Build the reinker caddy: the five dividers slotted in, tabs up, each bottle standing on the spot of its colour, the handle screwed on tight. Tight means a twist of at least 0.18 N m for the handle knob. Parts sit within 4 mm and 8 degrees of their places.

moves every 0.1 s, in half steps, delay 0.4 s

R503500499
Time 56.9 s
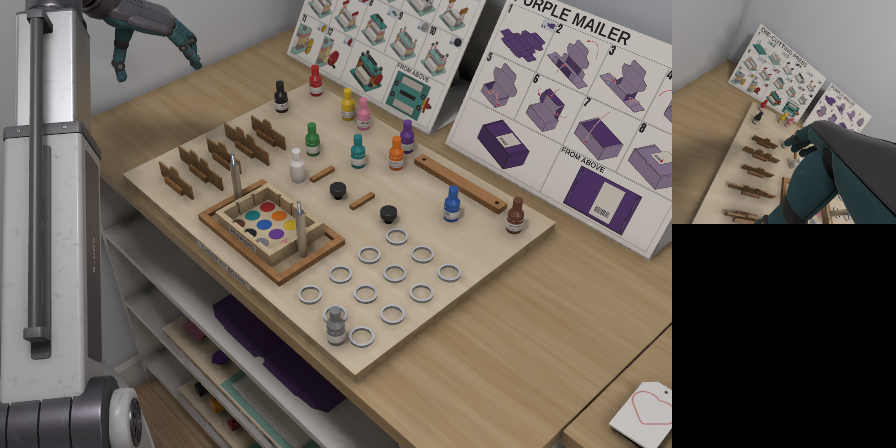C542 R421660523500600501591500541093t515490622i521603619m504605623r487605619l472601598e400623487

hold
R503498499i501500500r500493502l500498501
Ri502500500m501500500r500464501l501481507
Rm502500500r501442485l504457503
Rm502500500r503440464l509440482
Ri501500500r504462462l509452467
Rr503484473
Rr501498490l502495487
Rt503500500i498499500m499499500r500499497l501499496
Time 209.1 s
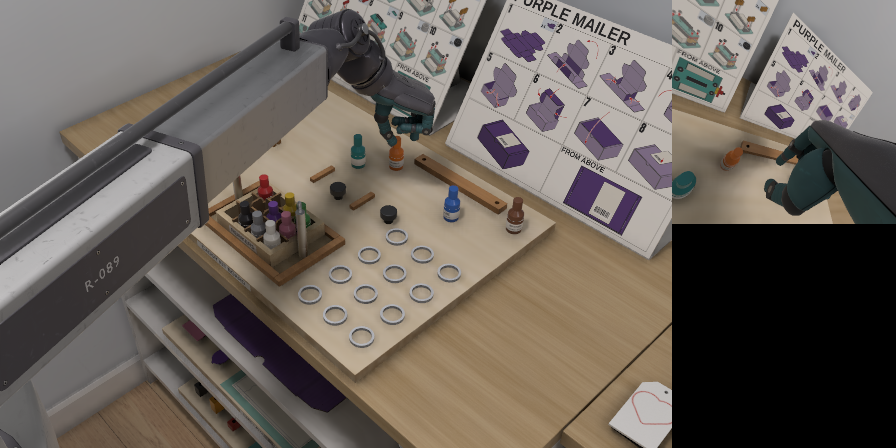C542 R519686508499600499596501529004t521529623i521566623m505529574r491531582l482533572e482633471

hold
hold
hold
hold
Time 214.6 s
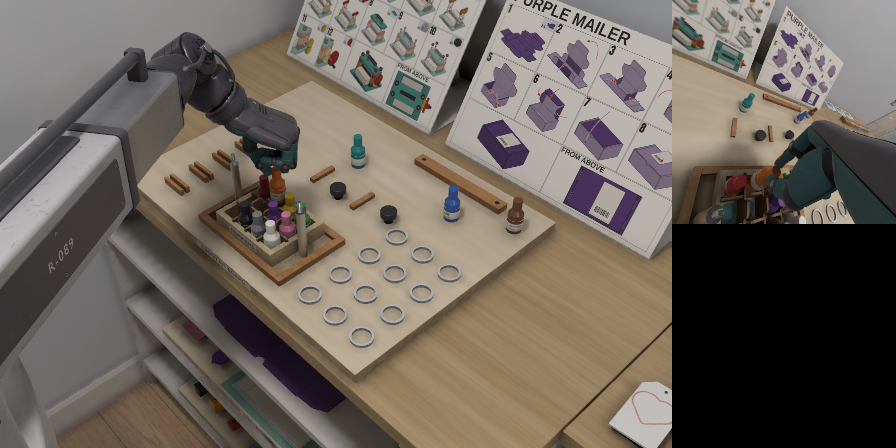C542 R468687487500600500599501510000t521535622i522560622m505529574r491531582l482533572e436634456

hold
R503502499
hold
Rt501494500i500504501
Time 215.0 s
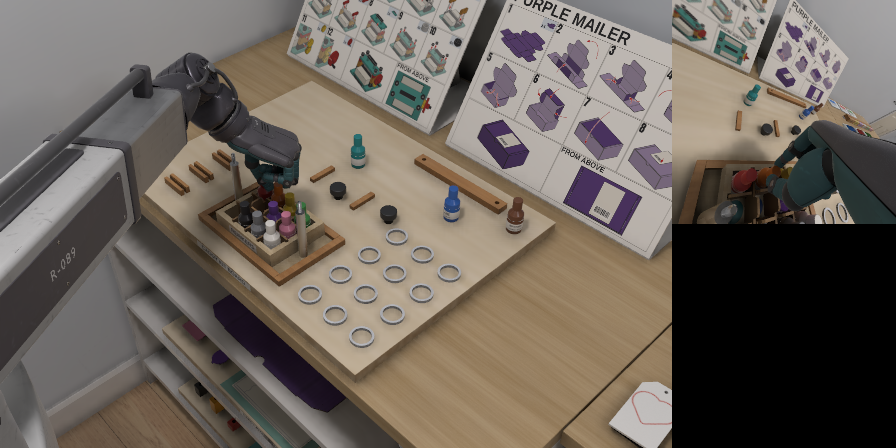C542 R468695488499600500599501510000t521535622i522560622m505529574r491531582l482533572e436641456

Rt502489500
Rt504489500
Rt501494500i500504501
Rt498502500
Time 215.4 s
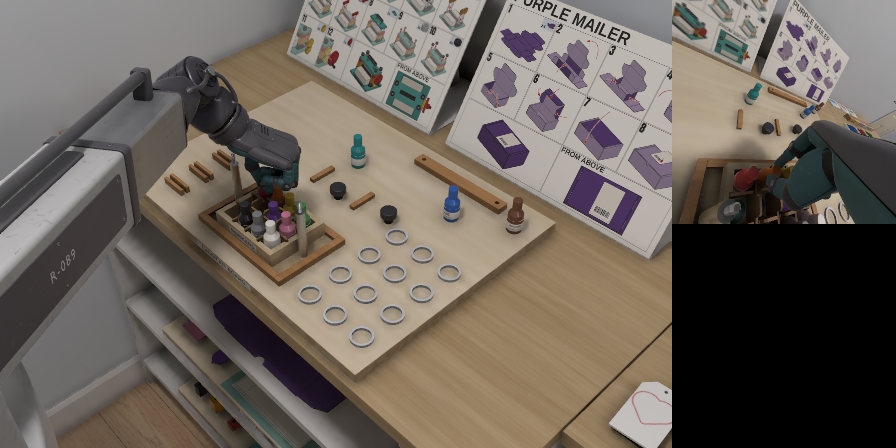C542 R468695488500600500599500510000t522535622i522560622m505529574r491531582l482533572e436641456

Rt497504500
hold
Rt499502500i499500500
hold
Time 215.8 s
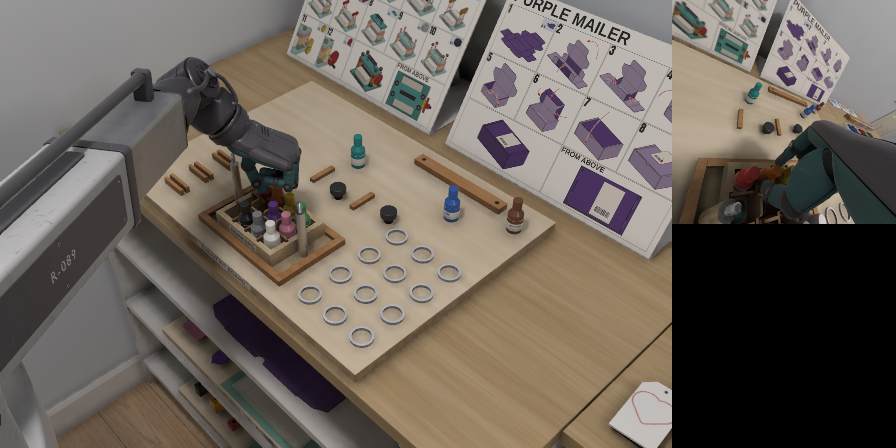C542 R468696488499600500599501510007t524524622i522565623m505529574r491531582l482533572e436641456

Rt499501500
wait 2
R511476498
R524454498500502500500
R555462497500506500500
R585484496500510500500
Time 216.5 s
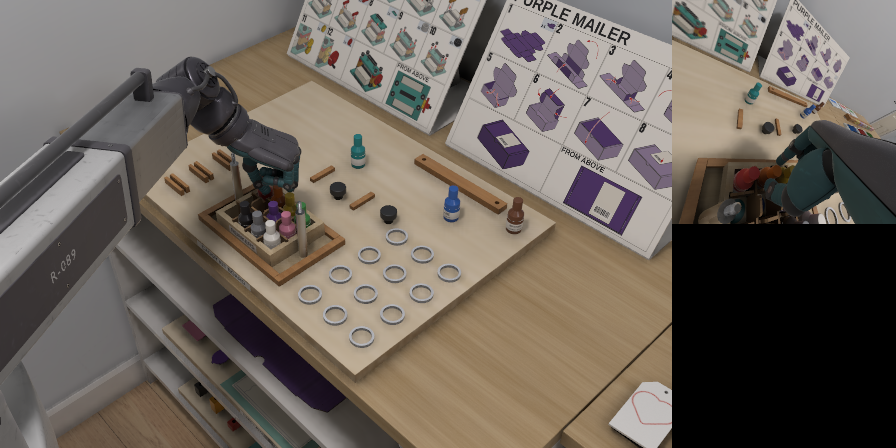C542 R468696487500600500599501510004t521529622i521567623m505529574r491531582l482533572e436641456

R605498494500512500500
R607500495500510500500
R605498494500510500500
R605498494501512498500
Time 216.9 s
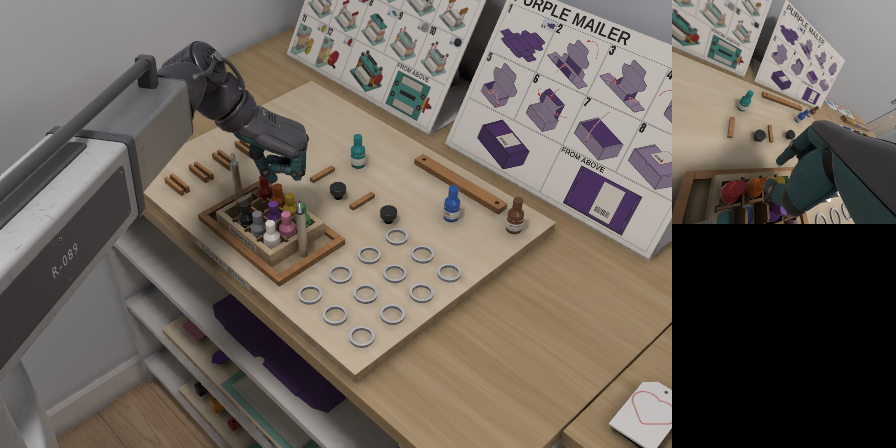C542 R473689487500600500600500508004t521529622i521567623m505529574r491531582l482533572e441636457

R605500494501512498500
R605500494501510498500
R605500494501510498500
R605500494501510498500
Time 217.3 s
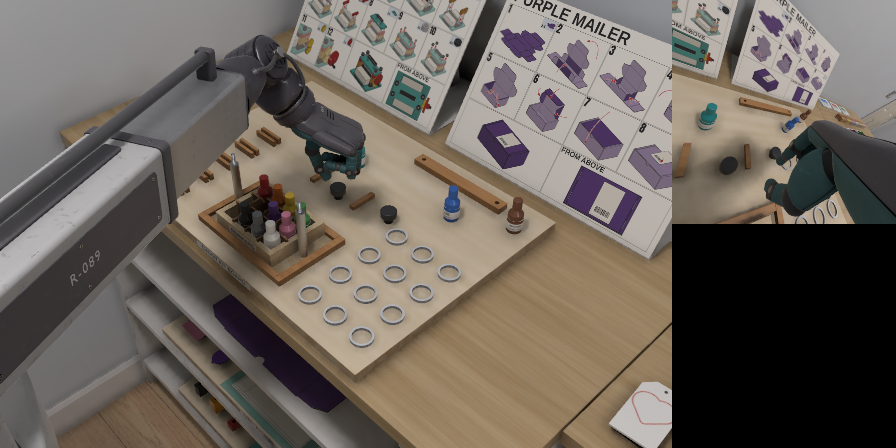C542 R495689486499600499600501501004t521529622i521567623m505529574r491531582l482533572e459636459

R603500494501512498500
R594504495501510498500
R568514496501508498500
R536524496
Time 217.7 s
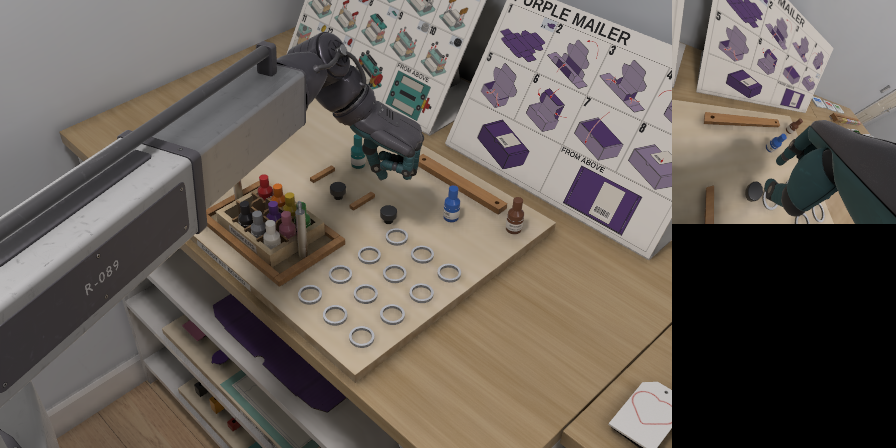C542 R516689486499600500600501492004t521529622i521567623m505529574r491531582l482533572e478636461

R513518499500502500500
hold
hold
hold
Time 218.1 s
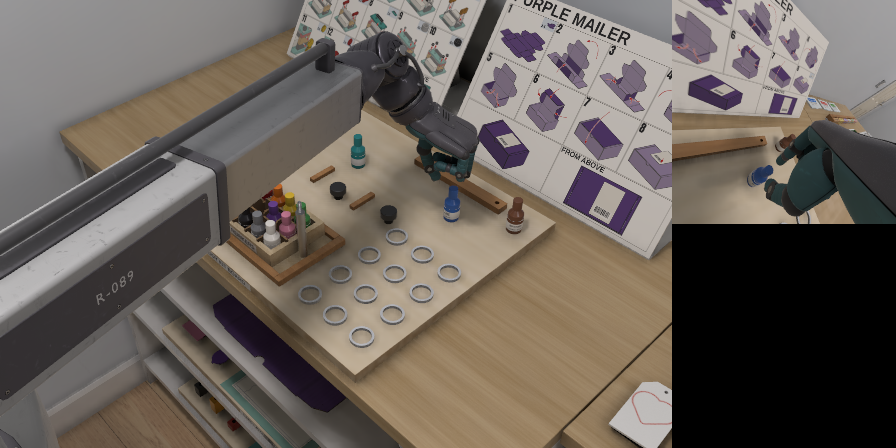C542 R535690485500600500599500485004t521529622i521567623m505529574r491531582l482533572e494638463

hold
hold
R499500497
hold
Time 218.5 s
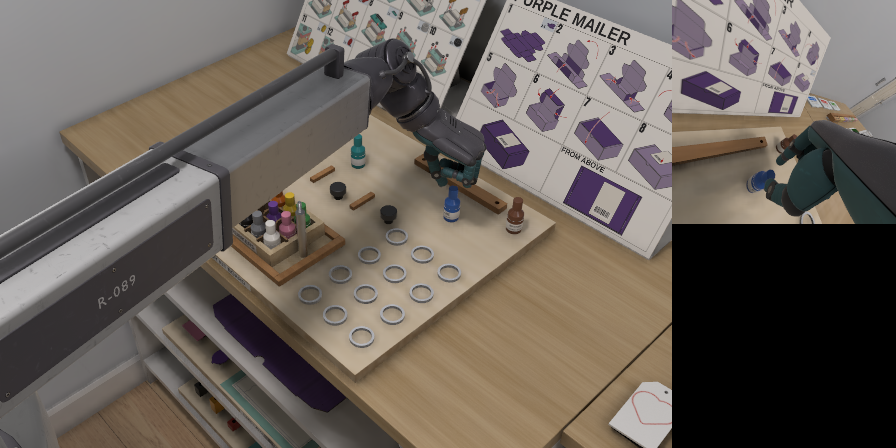C542 R537692485500600500599500484004t521529622i521567623m505529574r491531582l482533572e496640464

hold
R502500501
hold
R503502499
R503516499
R502530501
